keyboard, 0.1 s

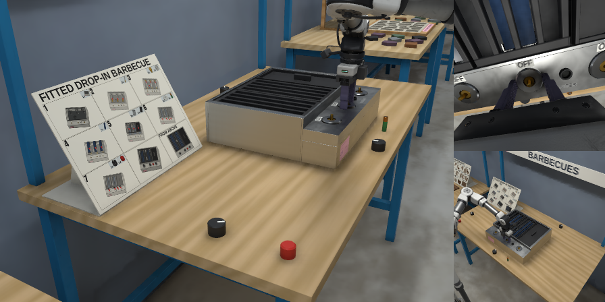R 347 431 1269, -1 100 1, 50 0 86, 53. Base. Camera 543, -1 42 91, 100 2 0

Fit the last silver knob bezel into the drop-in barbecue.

> z10
